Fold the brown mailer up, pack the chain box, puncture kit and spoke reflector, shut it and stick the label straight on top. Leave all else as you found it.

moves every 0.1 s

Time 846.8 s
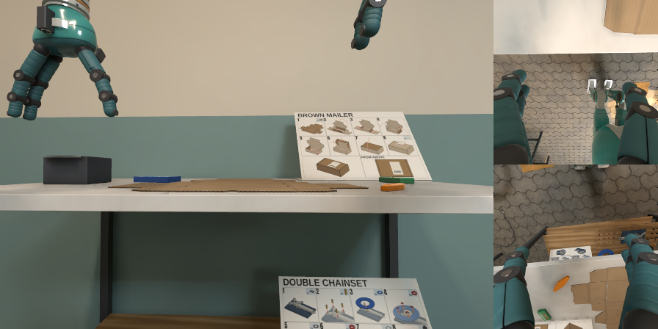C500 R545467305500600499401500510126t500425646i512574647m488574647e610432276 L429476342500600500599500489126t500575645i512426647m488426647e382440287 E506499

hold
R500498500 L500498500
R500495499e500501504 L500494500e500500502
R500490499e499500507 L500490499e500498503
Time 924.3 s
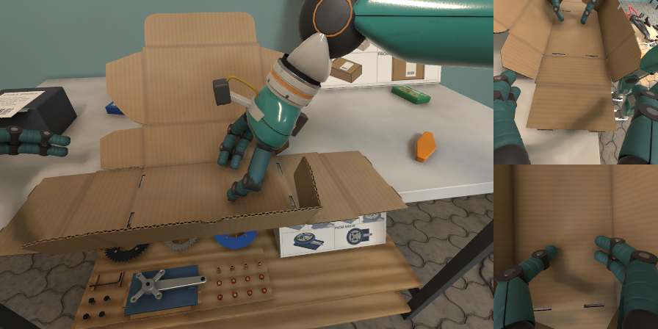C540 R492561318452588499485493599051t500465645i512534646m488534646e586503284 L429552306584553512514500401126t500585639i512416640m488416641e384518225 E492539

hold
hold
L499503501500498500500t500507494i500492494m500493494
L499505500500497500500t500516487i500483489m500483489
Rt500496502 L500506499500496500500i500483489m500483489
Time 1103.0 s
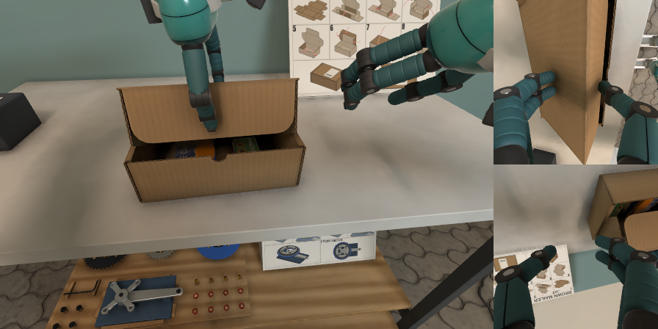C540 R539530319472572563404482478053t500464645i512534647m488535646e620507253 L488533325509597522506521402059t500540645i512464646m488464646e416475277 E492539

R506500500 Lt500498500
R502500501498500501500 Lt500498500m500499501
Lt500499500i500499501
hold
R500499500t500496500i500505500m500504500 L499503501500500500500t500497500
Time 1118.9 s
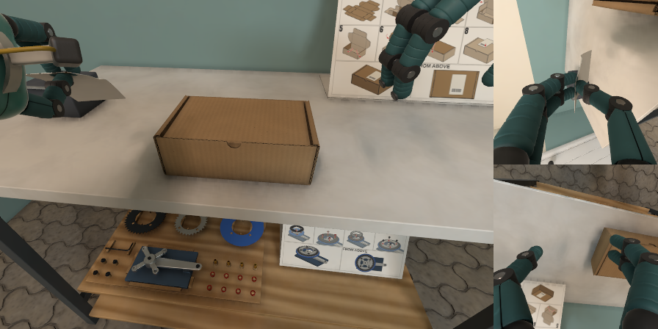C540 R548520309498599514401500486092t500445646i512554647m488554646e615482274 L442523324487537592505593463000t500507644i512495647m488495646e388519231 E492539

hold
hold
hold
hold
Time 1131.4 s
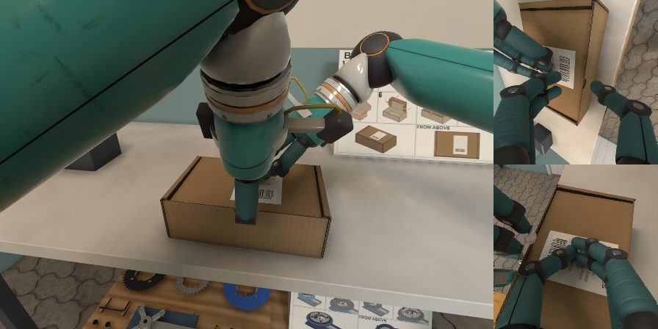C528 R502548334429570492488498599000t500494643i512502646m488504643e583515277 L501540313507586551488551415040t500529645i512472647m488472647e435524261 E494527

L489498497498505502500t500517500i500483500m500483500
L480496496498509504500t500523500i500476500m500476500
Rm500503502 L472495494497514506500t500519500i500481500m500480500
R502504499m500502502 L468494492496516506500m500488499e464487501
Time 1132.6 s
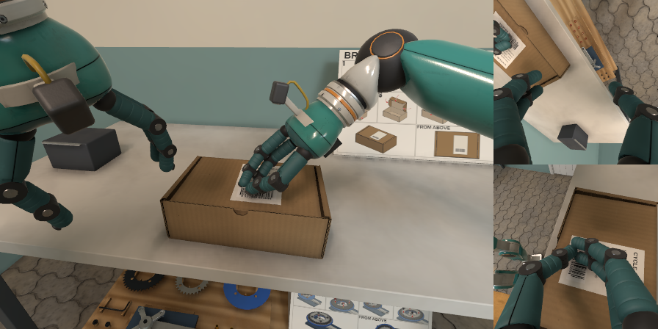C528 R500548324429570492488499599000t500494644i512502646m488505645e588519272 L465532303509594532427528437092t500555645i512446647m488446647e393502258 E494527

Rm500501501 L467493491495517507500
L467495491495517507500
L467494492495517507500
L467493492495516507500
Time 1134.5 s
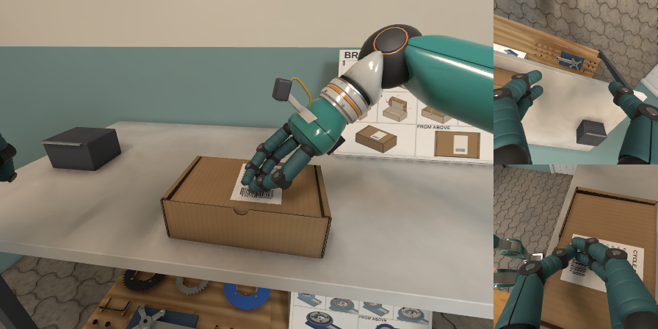C528 R501547324430571491487500599000t500494644i512502646m488506645e589518273 L430525293499599514401500489092t500555645i512446647m488446647e372484241 E494527

R517471497506489496500t500471505i500528504m500532504
R519480495508486494500t500459502i500548500m500537502
R518489494508485493500m500536499
R517494494508484493500t500477497i500526497
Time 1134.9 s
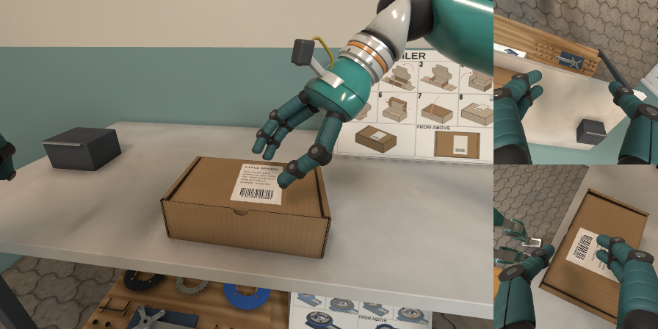C528 R509536322438578487469491595069t500457648i512543649m488542649e592511276 L430525293498599514401500489092t500555645i512446647m488446647e372484241 E494527

R517495493508484493500m500512498
R517495493508484493500
R517496492508484493500e509485503
R517495493508484493500
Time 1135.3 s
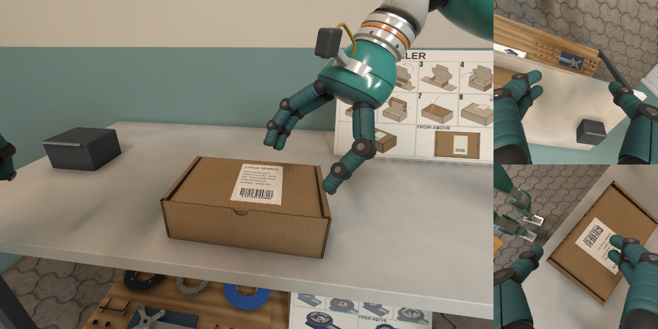C528 R517534319450585484446483583091t500446646i512554647m488554647e596505277 L430525293498599514401500489092t500555645i512446647m488446647e372484241 E494527

R517495493508484492500
R517496493508484493500
R517495493509485493500
R517495492508485493500
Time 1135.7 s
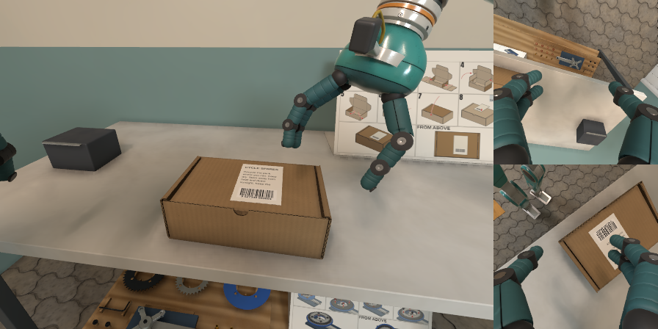C528 R524532317461591485429481567092t500445646i512554647m488554647e600500277 L430525293499599514401500489092t500555645i512446647m488446647e372484241 E494527

R517495492508484493500
R517496493508484493500
R517495493508485493500
R517495492508485492500
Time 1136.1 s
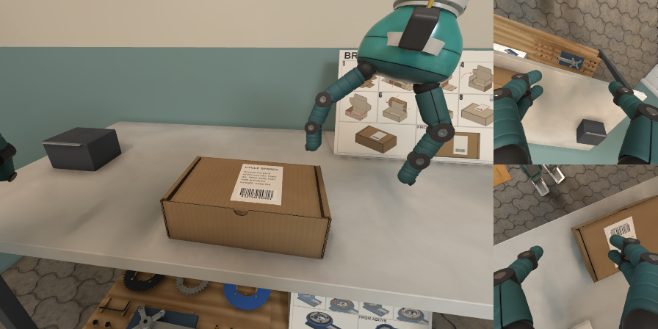C528 R532530313475596491412482544092t500445646i512554647m488554647e604496276 L430525293499599514401500489092t500555645i512446647m488446647e372484241 E494527

R517495492509484492500e515479497
R517495492509484493500e516478495
R517495492508485493500e514484494
R517495492508485493500
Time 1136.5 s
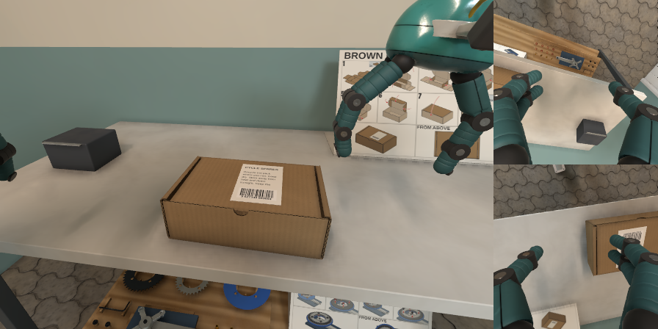C528 R540528310487599500403488520092t500445646i512554647m488554647e610488274 L430525293498599514401500489092t500555645i512446647m488446647e372484241 E494527

R517496492508484493500
R517495492508485493500
R516496492507486494500
R512497495506489495500
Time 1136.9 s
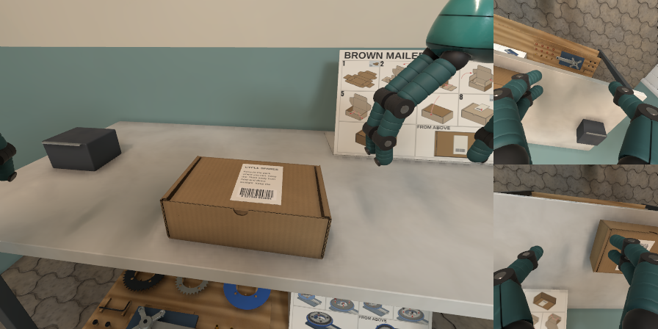C528 R546526307495599509400495499092t500445646i512554647m488554647e616484270 L430525293499599514401500489092t500555645i512446647m488446647e372484241 E494527

R508498496504492496500
R504499498
hold
R500500500500500500500
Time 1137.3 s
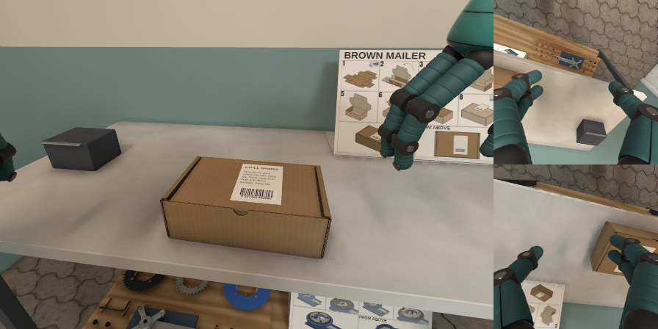C528 R550525306498599514401500489092t500445646i512554647m488554647e618482269 L430525293498599514401500489092t500555645i512446647m488446647e372484241 E494527

hold
hold
hold
hold
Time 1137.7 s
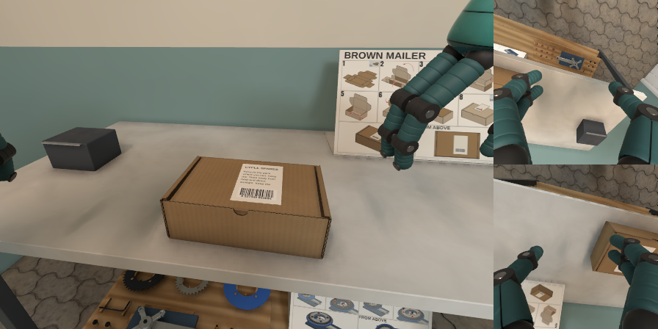C528 R550525306498599514401500489092t500445646i512554647m488554647e618482269 L430525293498599514401500489092t500555645i512446647m488446647e372484241 E494527

hold
hold
hold
hold
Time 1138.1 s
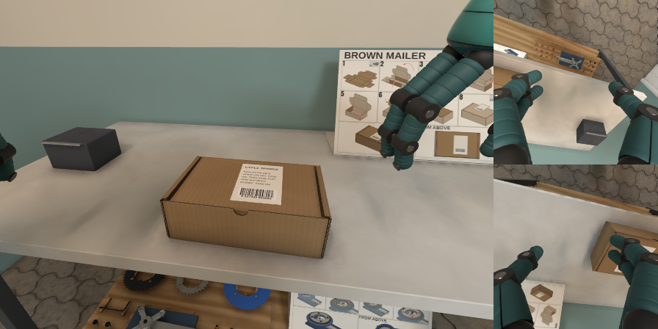C528 R550525306498599514401500489092t500445646i512554647m488554647e618482269 L430525293498599514401500489092t500555645i512446647m488446647e372484241 E494527

done
